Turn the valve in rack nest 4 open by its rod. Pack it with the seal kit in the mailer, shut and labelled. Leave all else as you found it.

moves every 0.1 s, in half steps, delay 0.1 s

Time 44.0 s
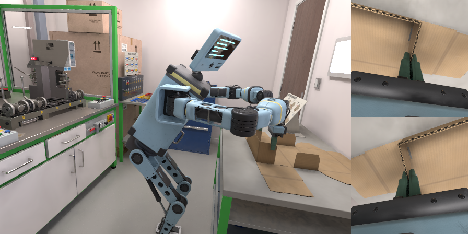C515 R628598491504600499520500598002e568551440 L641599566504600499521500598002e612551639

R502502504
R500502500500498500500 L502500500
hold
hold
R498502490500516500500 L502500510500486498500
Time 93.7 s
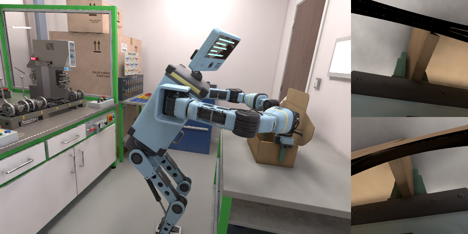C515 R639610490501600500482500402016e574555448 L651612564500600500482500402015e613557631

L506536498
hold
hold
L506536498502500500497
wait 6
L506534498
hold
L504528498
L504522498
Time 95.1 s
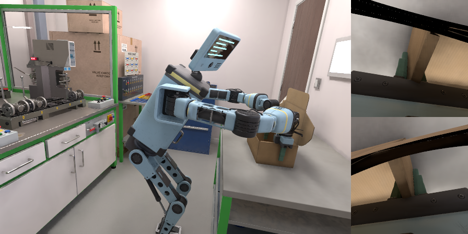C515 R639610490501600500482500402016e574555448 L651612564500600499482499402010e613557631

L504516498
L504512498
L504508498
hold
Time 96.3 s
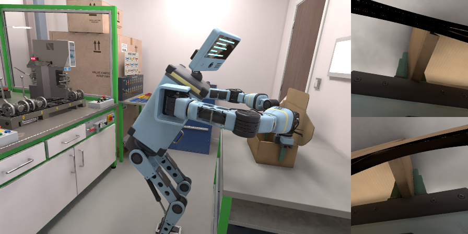C515 R639610490501600500482500402016e574555448 L651612564500600500482500402009e613557631

hold
hold
hold
hold
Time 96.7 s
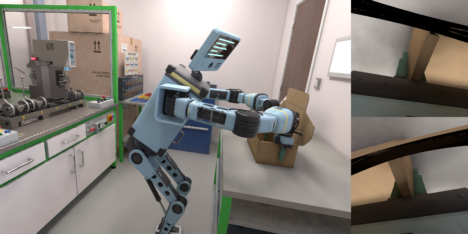C515 R639610490501600500482500402016e574555448 L651612564500600500482500402009e613557631

hold
hold
hold
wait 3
L500534500
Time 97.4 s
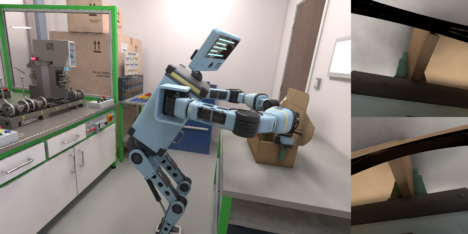C515 R639610490501600500482500402016e574555448 L651612564500600500482500402009e613557631

L500536500
L502538500e498508504
hold
hold
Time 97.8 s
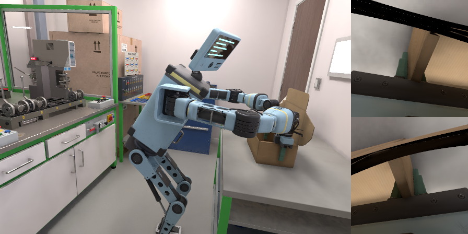C515 R639610490501600500482500402016e574555448 L651612564500600500482500402009e613557631

hold
hold
hold
hold
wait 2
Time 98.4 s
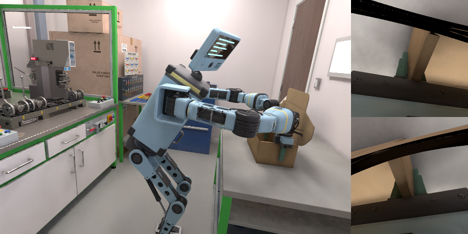C515 R639610490500600500482500402016e574555448 L651612564500600500482500402009e613556631

hold
hold
L500538500500500502503
hold
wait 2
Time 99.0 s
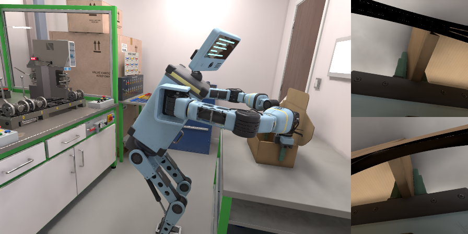C515 R639610490501600500482500402016e574555448 L651612564500600499482500402012e613556631

hold
hold
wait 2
R500518498
R500516498500500502514 L502534504502500500518
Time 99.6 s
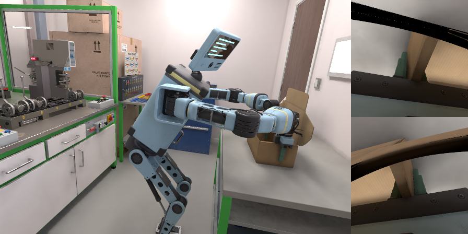C515 R639610490501600500482500402016e574555448 L651612564500600499482499402012e613556631

R500506496 L502526504
R500494496 L502512502
R502470494 L502492500
R502446494 L502466498
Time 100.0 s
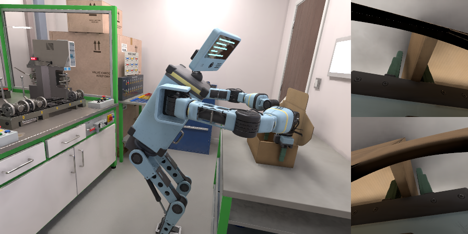C515 R639610490500600500482500402030e574555448 L651612564500600500482500402030e613556632

R500424496 L500438498
R494414500 L496420500
R488412498498502494500e488452488 L494412504500500498500
R480420496496504488504 L490412508498498494503
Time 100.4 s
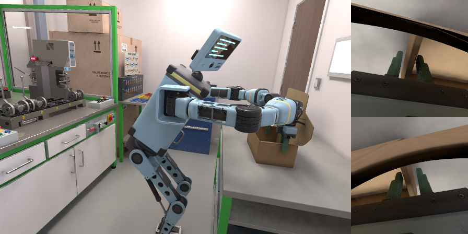C515 R638595489500600500482500402030e573548447 L651600564500600500482500402030e614551631

R470428495492506478500 L484418514498496484500
R462440493490508472510 L476430524498496476505e489458544
R458442491489508466500 L475436530497494470500
R456446489489508466506 L473442534497492466507
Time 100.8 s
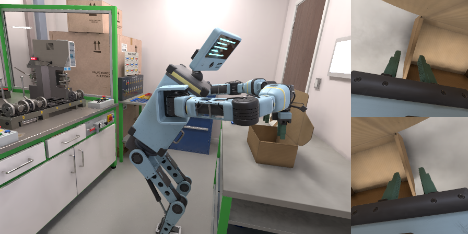C515 R632578488516599494478498403041e567540440 L648582567512599498484500401038e612542638

R456444489489510466500e453472463 L473442536497492464500
R456444489489510466507e453470467 L471442537497494464506
R456444489489508466500 L471442537497494464500
R454444489489508466506 L471442537497492464507
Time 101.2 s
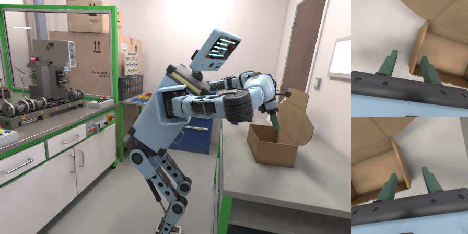C515 R623566485541590485470497405054e557534432 L641569575538592498490502401051e607535650

R454442489489510466500 L471440537495492464500
R456444489489510468506 L471440537495492464506
R460448491489508470500 L473442536497492464500
R466456491492508474504 L475446532497494468506e474474528
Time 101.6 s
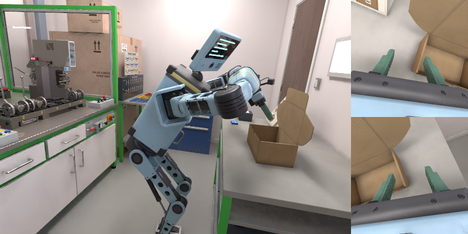C515 R613553482561575475463499407066e549530427 L635556583562578498496500400064e601531659

R478470492494506484500 L480460524500496476500
R488484498496502492500 L486474516500496484500
hold
R500500500 L500498502
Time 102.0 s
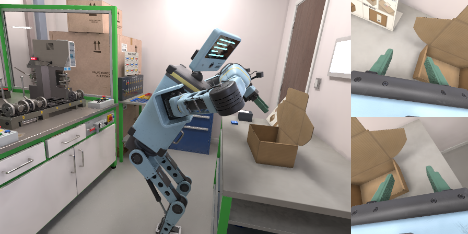C515 R607546481570565469460500408070e546527426 L630546588576565499500500400070e597527663

hold
hold
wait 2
L498500500
R498500500
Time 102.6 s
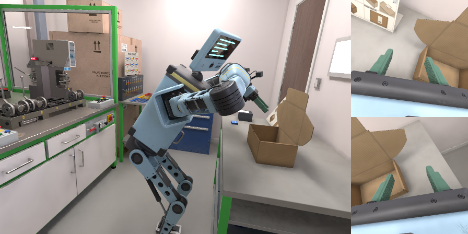C515 R607546481570565469460500408070e546527426 L630546589576565500500500400070e597526664

hold
hold
hold
B496500500
B484500500
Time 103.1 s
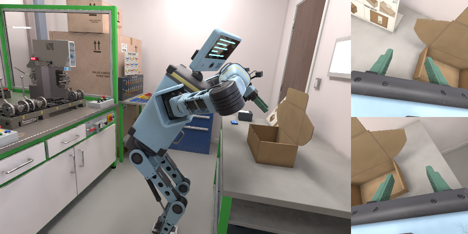C515 R607546481570565469460499408070e545527426 L630546589576565500500500400070e597526664

B468500500
R490496502500500498500 B455500500
B448500500
B450500500
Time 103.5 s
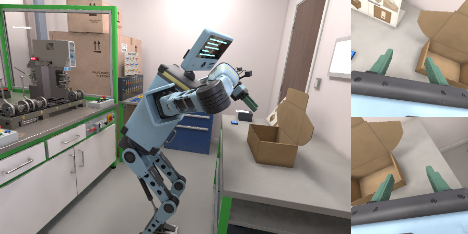C515 R592546484570565469460500408070e534527429 L615546592576565500500500400070e586526666

B458500500
B473500500
hold
B500500498
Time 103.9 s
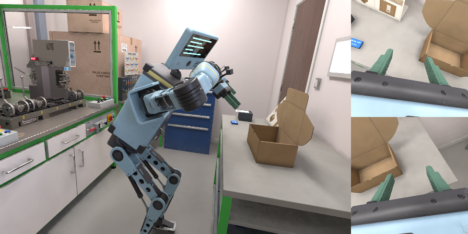C515 R576545488570564469460500408070e516527432 L599546595577564500500500400070e568526670

B503500494
B501500490
B500499486
R496498500 B499498483
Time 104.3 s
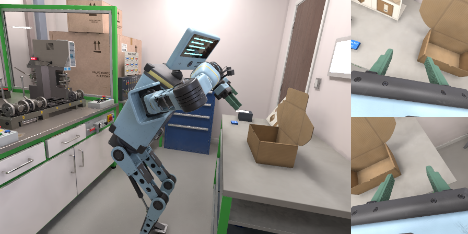C515 R576546485569565468458500409070e514527431 L601546592576565498498500400070e570526668

B499498480
B500498476
B500498471
B500498468
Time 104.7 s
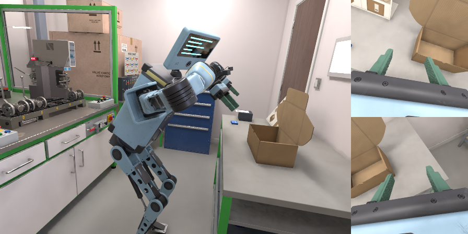C515 R570546477567565463452500412070e505527428 L602546582576565493491500400070e575526661

B499498465
B499498462
B500497458
B500497454
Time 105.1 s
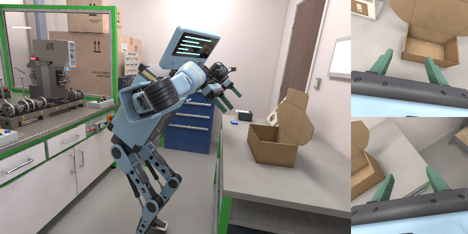C515 R559546466562565456443500418070e490527425 L603546567575565485480500402070e584526649

B500496452
B500496449
B500496445
B500496442
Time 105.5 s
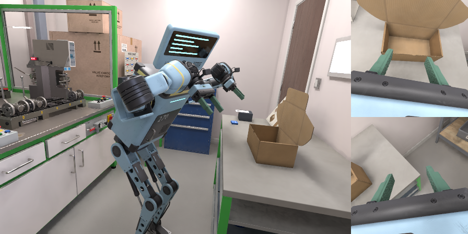C515 R542546452555565447431500428070e469527422 L601546546572565474466500406070e595526630

B500496440
B500496437
B499496434
B499495432
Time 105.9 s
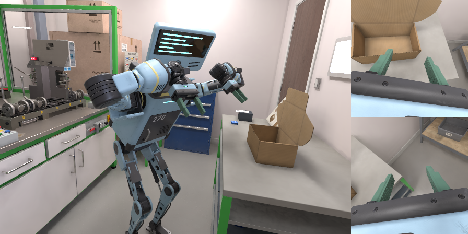C515 R519546439544565438419500442070e442527423 L594546520565565461449500414070e604526605

B500495430
B500495427
B500495425
B500494423
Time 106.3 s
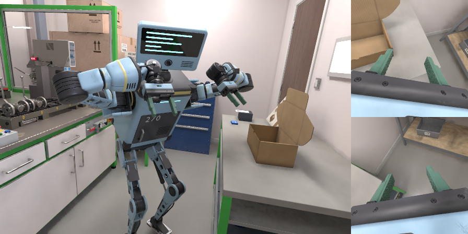C515 R490546430530565430408500461070e412527430 L581546493556565448432500427070e608526574

B499494421
B499494419
B500495417
B500495417
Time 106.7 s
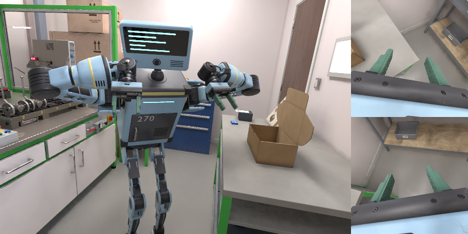C515 R456546427512565425401500484070e380528446 L559546467541565436416500446070e605526539

B499494416
B499494415
B500494414
B500494412
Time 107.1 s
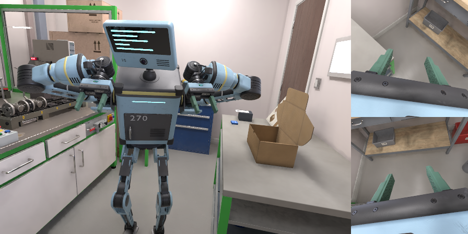C515 R420546433493565424400500509070e352528471 L529546445524565427405500469070e593526504

B500494412
B499494412
B499494412
B499494413
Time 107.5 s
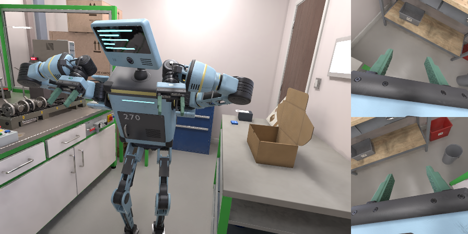C515 R386546449473565429407500536070e330528503 L494546431504565424400500495070e571526472

B500494413
B500494412
B500494412
B499494413
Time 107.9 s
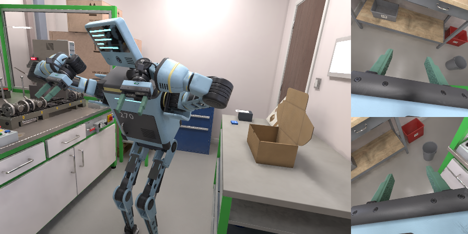C515 R357546473455565438419500559070e317528540 L457546428483565426402500522070e541526446

B499494414
B500494414
B500494417
B500494417
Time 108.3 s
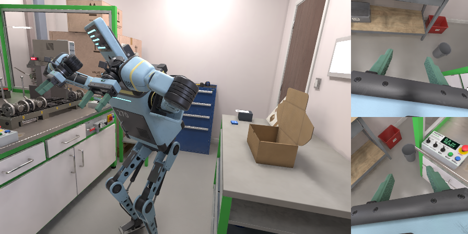C515 R336546504440564452437500578070e315528579 L420546434465565432411500546070e507526430

B500494419
B499494420
B499494422
B500495424
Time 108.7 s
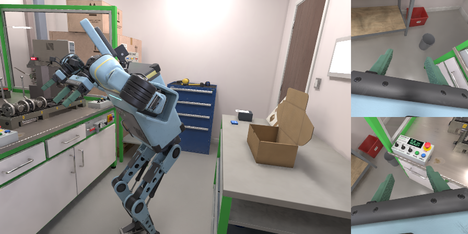C515 R323546536431565468458500591070e321528615 L389546448449565443425500566070e471526423

B500495425
B500495428
B500495431
B499495432
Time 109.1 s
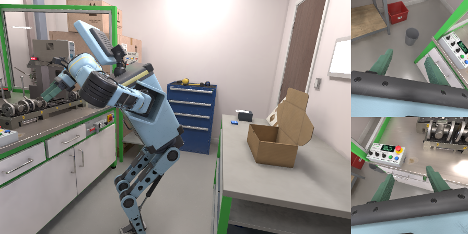C515 R319546568425565484479500598070e335528645 L363546467438565456442500581070e438526424

B499496435
B500496438
B500496440
B500496443
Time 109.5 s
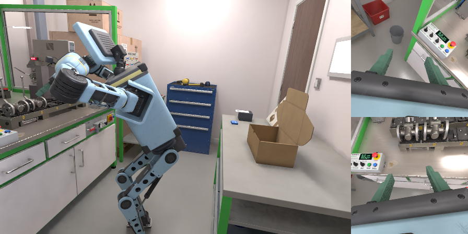C515 R322546595424564499499500600070e353528669 L346546488430565469459500591070e410526432

B500496446
B500496450
B500497452
B500497456
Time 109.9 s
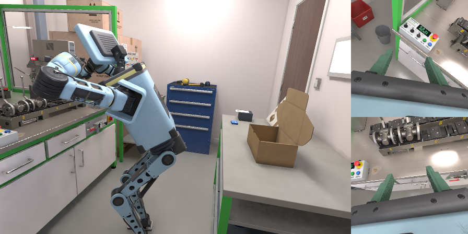C515 R328546617424565511515500599070e371528685 L334546508426565480474500596070e388526442

B500497459
B500497462
B500498465
B499498470
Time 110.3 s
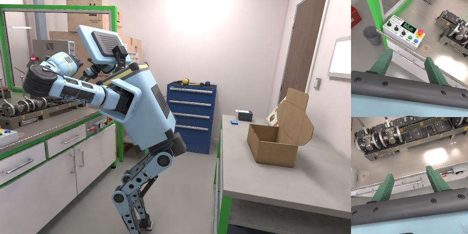C515 R335546633426565520527500596070e386528696 L328546524424565489486500599070e372526453

B499498473
B500498476
B500499480
B500499484
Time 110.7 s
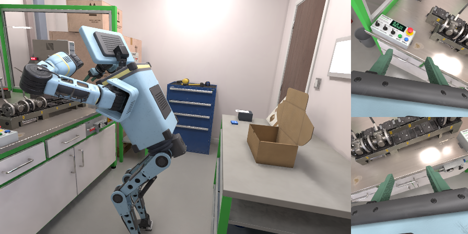C515 R341546643428564526534500594070e397527702 L325546534424565495494500600070e363526461

B500499488
B500499492
B500500496
hold
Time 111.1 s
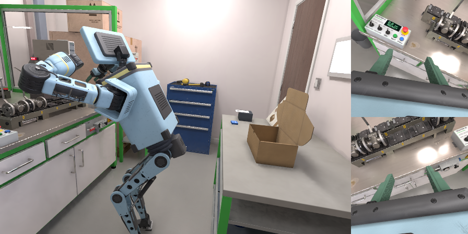C515 R343546647429565529537500593070e402527704 L324546539424565498497500600070e359526465

hold
hold
hold
hold
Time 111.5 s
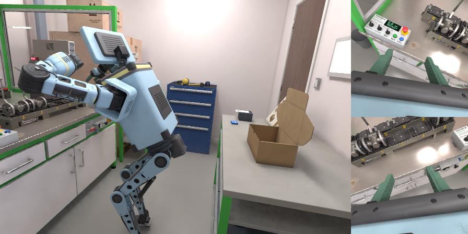C515 R343546647429565529537500593070e403527704 L323546539424565498497500600070e358526465

B505499500
B514497499
B526494498
B537491497
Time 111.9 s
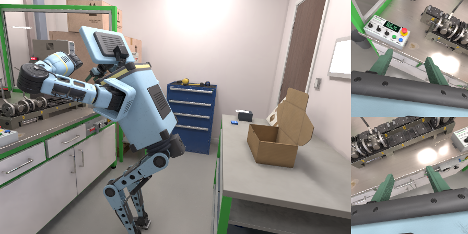C515 R340545648429564529537500593070e400527705 L321546540423564498497499600070e356526466

B546489496
B553487496
B558486496
B562485496
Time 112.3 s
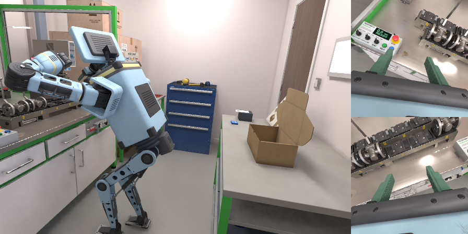C515 R321546658430564530539500592070e384527713 L300546550424564499498500600070e337526475

B565485495
B564485495
B562485495
B558486495
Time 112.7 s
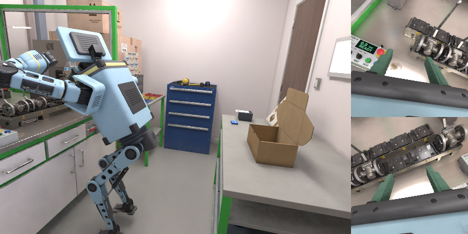C515 R296546672430565531540500592070e360527726 L273546564424565500500500600070e310526487

B551488496
B544490497
B535492497
B525494498
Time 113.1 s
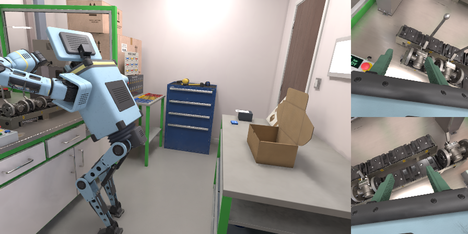C515 R276546683431565531541500591070e340527736 L252546575424565501501500600070e287526499

B515496499
hold
hold
hold
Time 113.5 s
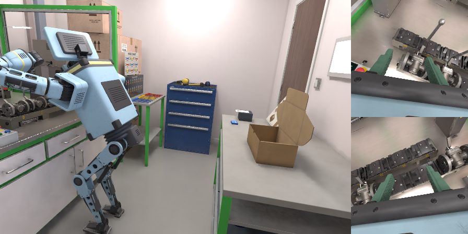C515 R271546685431565532541500591070e334527740 L247546578424565501501500600070e280526503

hold
hold
hold
hold
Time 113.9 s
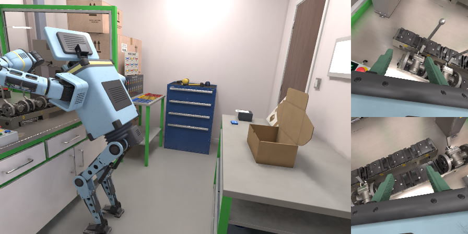C515 R272546685431565532541500591070e334527740 L248546578424565501501500600070e280526502

hold
R490498492500490498500 L500508512500502496500
R478498482502480498497 L499516530498502490500e488488522
R461496471502466496500 L499526552498504482500e479486544
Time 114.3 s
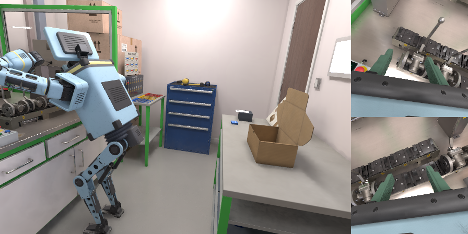C515 R271546684430565528537499593070e334528740 L248547580425566502502500600070e279527503

R449492459502452492500 L499534568498508476496e469498561
R441490451504442492500 L499544580497510470500e465504575
R437490447504436492496 L500548588497510468497e465508579
R437490445504436492500 L500548590495508468500e468510587
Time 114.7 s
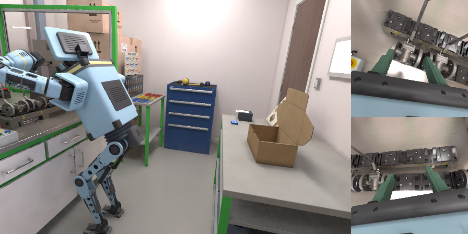C515 R259544674427569504501495600063e332530739 L248555595439579504507501600063e273525515

R437490445504436492497 L500546588495510468500
R439490445504434492500 L500546588497510468500
R439490447504436492497 L500546588497510468495
R441490447504436492500 L502544586497510468500
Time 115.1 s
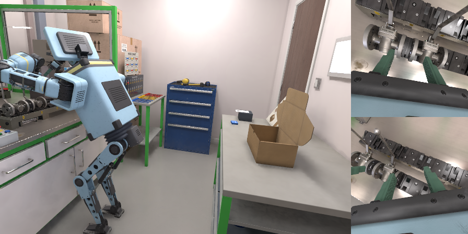C515 R246542663439574473454493588057e325532735 L247565614461592504514502599058e267529534

R443490449504436492500 L501542580497508470500
R445490451504438492500 L501534564498506478500
R447490453504440492495 L501524546500506484500
R451490459504446494500 L500512526500504490500
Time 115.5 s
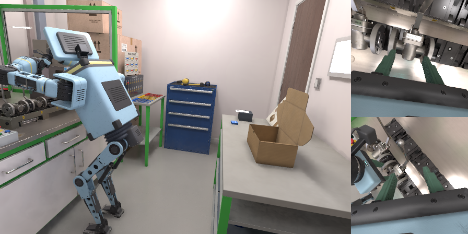C515 R234540652462579452418496558052e311534722 L247574630480598503520501598058e264534551

R457490465504452494500 L500504510500500496497
R466492473504462496500 L500500502500500500497
R474494478502470498500
R482496486502482498500 Le502492496
